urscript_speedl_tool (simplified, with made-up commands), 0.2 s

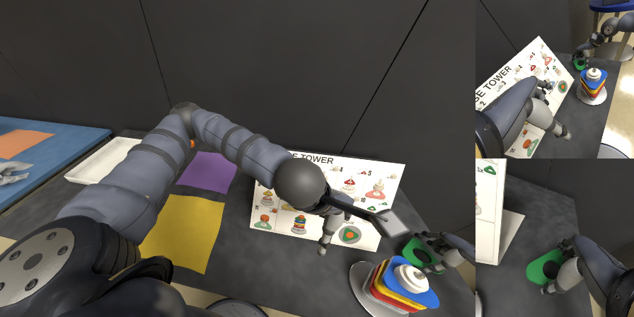R 576 550 174, -27 95 14, 41 -1 91, 61, tips 15 -5 124, 15 97 125, 6 45 63, -10 42 56, -22 42 51. L 220 362 156, 21 94 -27, -77 0 -63, 72, tips 15 12 123, 15 -106 124, 6 -43 74, -10 -40 66, -21 -39 60. Base. Head 30 42. Camera 585, 0 67 74, 100 0 0

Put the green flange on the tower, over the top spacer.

right: speedl(in_tool([0.017, -0.001, -0.050, 0.00, 0.00, 0.00]), a=5)
right: rq_move(135)
right: set_thumb([0.000, 0.000, 0.000])
right: set_index([0.000, 0.000, 0.000])
right: set_middle([0.000, 0.000, 0.000])
right: set_ring([0.000, 0.000, 0.000])
right: set_little([0.000, 0.000, 0.000])
left: speedl(in_tool([0.000, 0.000, 0.000, 0.00, 0.00, 0.00]), a=5)
left: rq_move(64)
left: set_thumb([0.000, 0.000, 0.000])
left: set_index([0.000, 0.000, 0.000])
left: set_middle([0.000, 0.000, 0.000])
left: set_ring([0.000, 0.000, 0.000])
left: set_little([0.000, 0.000, 0.000])
set_base([0.000, 0.000, 0.00])
set_head([0.00, 0.00])
